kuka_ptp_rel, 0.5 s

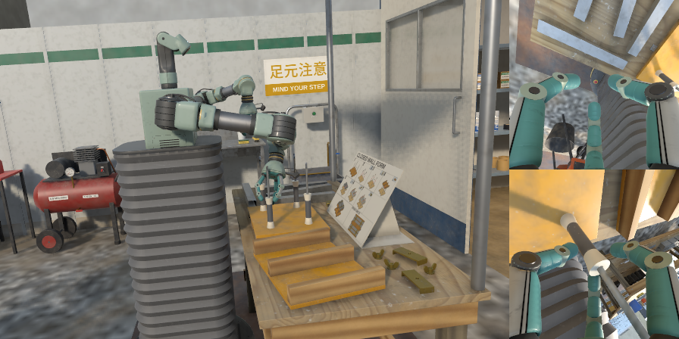R joints 80 11 -106 98 -134 129 -18, 368 -103 113, -27 -47 -84, -41 -73 54, 46, tips 0 -31 147, 27 16 147, -27 16 147. L joints 96 82 -80 121 -128 130 -41, 349 424 314, 0 0 -100, 82 -57 0, 41, tips 0 28 146, 25 -14 147, -25 -14 147. Torso joints 431. Base. Camera 195 -1529 537, 8 97 -21, 99 -10 -7

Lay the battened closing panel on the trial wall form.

R: PTP_REL {A1 8.18, A2 -7.00, A3 3.26, A4 -6.31, A5 4.53, A6 6.13, A7 -6.10}
R: GRIP(59.8)
R: SET_thumb({thumb_x 0.0, thumb_y -7.4, thumb_z 0.0})
R: SET_index({index_x 6.2, index_y 3.0, index_z 0.0})
R: SET_middle({middle_x -6.0, middle_y 3.2, middle_z -0.1})
L: PTP_REL {A1 0.08, A2 -0.01, A3 0.03, A4 0.07, A5 -0.02, A6 0.12, A7 0.01}
L: GRIP(40.7)
